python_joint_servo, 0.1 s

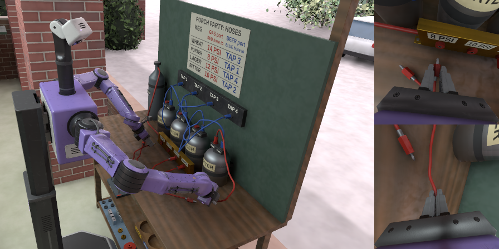R joints 81 84 73 94 94 32 -124, 544 -457 62, 57 23 -79, 71 35 61, 6. L joints 88 42 61 116 16 73 75, 504 136 42, 55 -1 -83, -1 -100 0, 18. Torso joints 758. Base. Camera -166 -1292 984, 48 75 -45, 86 -50 8
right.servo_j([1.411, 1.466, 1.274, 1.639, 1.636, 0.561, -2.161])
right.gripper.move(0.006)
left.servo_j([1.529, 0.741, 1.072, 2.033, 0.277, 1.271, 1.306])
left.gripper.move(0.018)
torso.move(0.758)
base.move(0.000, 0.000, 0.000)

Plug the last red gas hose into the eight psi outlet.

right.servo_j([1.413, 1.520, 1.269, 1.667, 1.625, 0.554, -2.145])
right.gripper.move(0.000)
left.servo_j([1.531, 0.742, 1.072, 2.037, 0.277, 1.276, 1.306])
left.gripper.move(0.000)
base.move(0.000, 0.000, 0.001)
